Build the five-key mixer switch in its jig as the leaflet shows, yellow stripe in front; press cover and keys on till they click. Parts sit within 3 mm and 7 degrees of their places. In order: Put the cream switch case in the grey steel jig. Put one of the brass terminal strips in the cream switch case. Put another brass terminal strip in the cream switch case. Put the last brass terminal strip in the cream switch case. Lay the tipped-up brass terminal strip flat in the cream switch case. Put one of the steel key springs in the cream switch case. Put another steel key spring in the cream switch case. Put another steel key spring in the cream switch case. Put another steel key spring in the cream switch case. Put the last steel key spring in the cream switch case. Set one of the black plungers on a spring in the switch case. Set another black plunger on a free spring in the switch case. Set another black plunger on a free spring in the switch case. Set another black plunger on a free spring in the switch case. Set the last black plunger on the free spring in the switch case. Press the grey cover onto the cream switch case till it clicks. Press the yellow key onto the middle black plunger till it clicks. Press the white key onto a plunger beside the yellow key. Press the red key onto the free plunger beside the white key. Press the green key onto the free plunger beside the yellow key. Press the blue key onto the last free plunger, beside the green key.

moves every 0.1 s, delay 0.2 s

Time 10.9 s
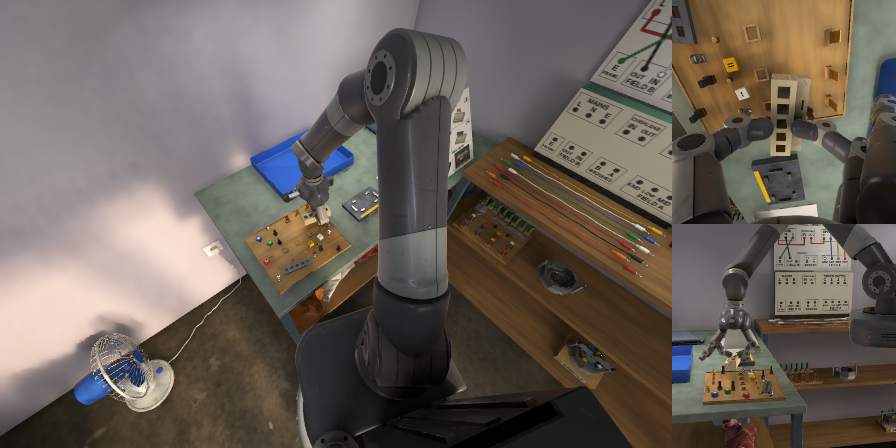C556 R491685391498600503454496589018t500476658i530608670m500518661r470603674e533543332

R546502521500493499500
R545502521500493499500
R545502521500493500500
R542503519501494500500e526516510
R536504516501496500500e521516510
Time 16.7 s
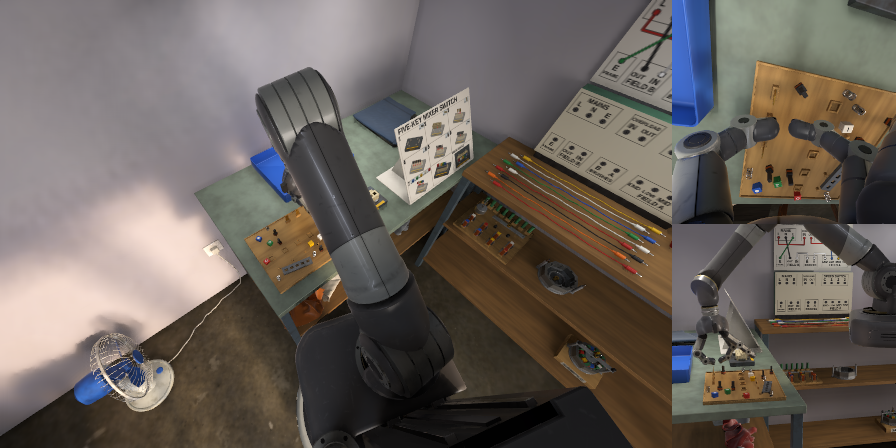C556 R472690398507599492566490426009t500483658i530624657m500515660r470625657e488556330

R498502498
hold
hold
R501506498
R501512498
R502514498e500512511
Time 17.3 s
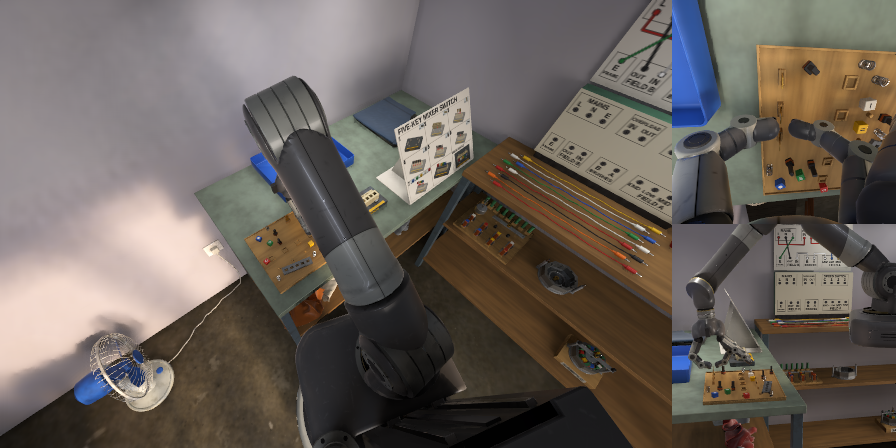C556 R468691397506599492561490421009t500483658i530624657m500515660r470625657e486557330

R501511499
R501506499
hold
hold
Rt500504500m500496500
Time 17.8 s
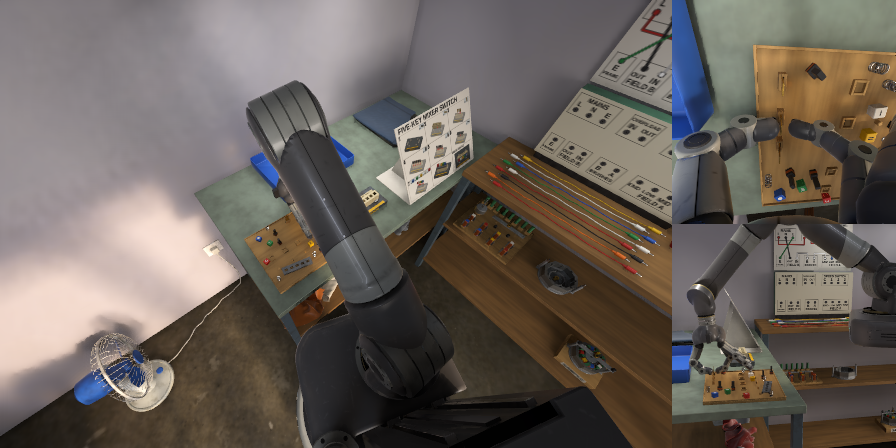C556 R468697397506599492561489421009t500483658i530624657m500515660r470625657e486559332

Rt500505500m500495500
Rt500505500m500495500
Rt500504500m500495500
R501499499t500504500m500496500
R501489499t500500499m500498499
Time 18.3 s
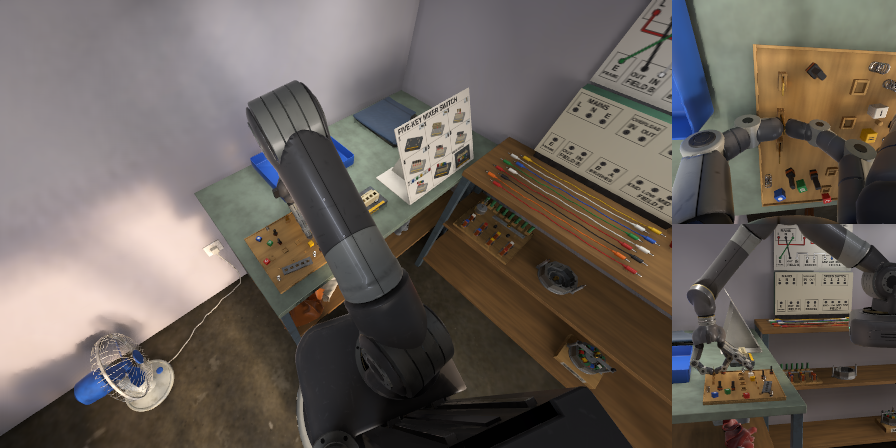C556 R468697397506599492561490421000t500487658i530624657m500510661r470625657e486559332

R505479500t500501498i500498502m500496497r500497503
R520475504t500503497i500494505m500493495r500493506
R537479508i500493506r500493506
R547488512499499500500t500504498i500492506m500493497r500492506
R551497512i500492506r500492506
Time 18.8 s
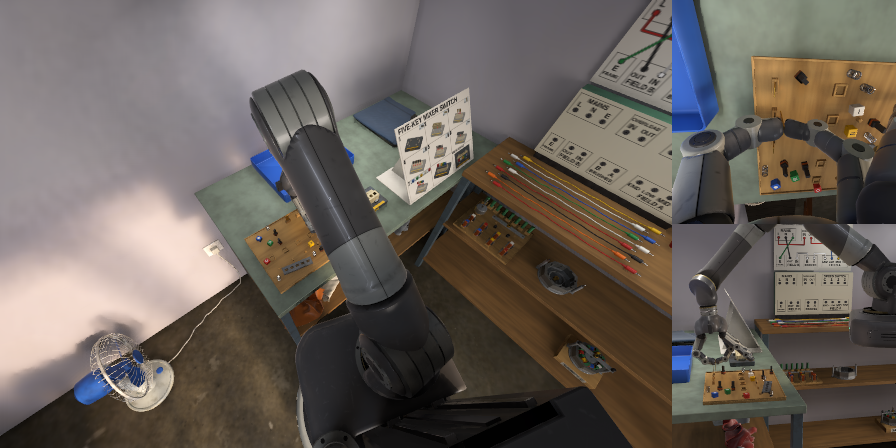C556 R477687399506599492561490421000t500488657i530620661m500508659r470620661e492553330

R552501512500499499500i500492506r500492506
R552500512500499499500t500504498i500492505m500493496r500492505
R552500512i500492505r500492505e525506517
R551501513500499500500i500492505r500492505
R548501512i500492505r500492505
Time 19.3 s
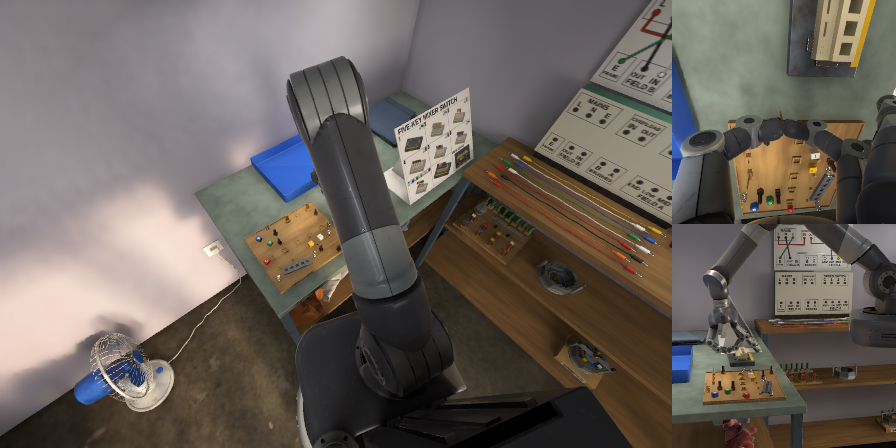C556 R505686406507599491562489423000t500488657i530607670m500508660r470608670e505552336

R541502509
R531504506
R521506504
R510504502
hold
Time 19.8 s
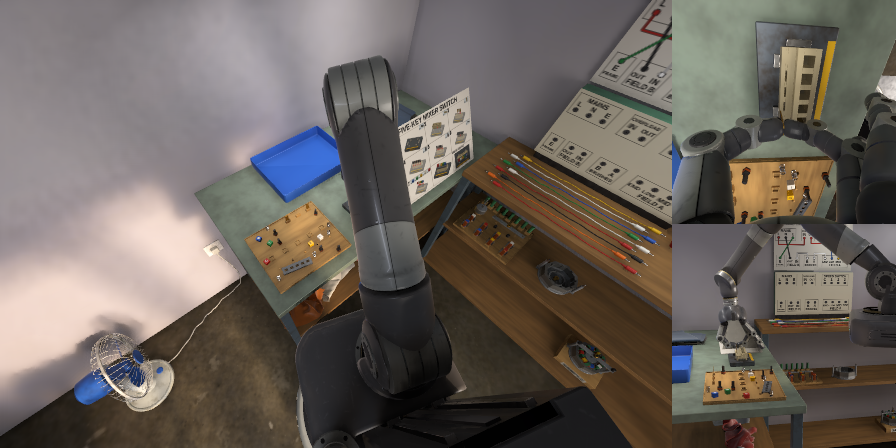C556 R525688412507599491563489423000t500488657i530600675m500508660r470600674e514554341

hold
R502502498
R503503498
R501503498499500500500
R499503498
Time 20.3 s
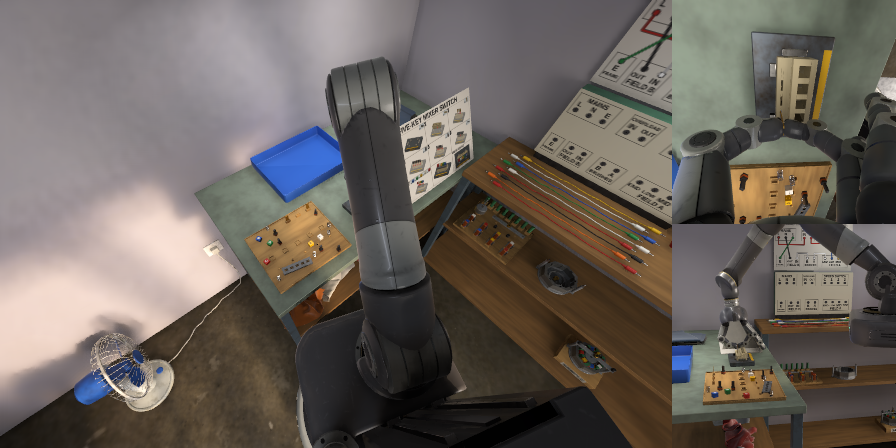C556 R526688412507599491563489423000t500488657i530600675m500508660r470600675e514555341

R500504499
R500505499
R501507499
R501509498
hold
